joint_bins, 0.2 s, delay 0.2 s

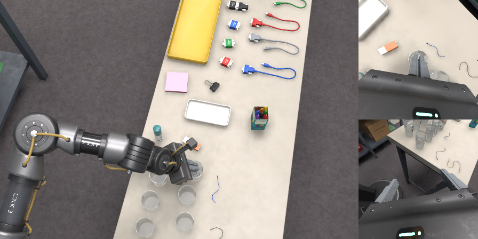R joints 65 45 -46 134 -68 0 -104, 436 -95 987, 17 78 -60, 96 -1 27, 110. L joints 116 43 -122 99 -49 -4 -51, 657 307 958, 51 -15 -85, -28 -96 0, 2. Torso joints 654. Camera 455 9 2143, 19 35 -92, 85 -53 -3

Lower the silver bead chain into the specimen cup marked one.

128 128 128 128 128 128 128 255 128 128 128 128 128 128 128 29 128
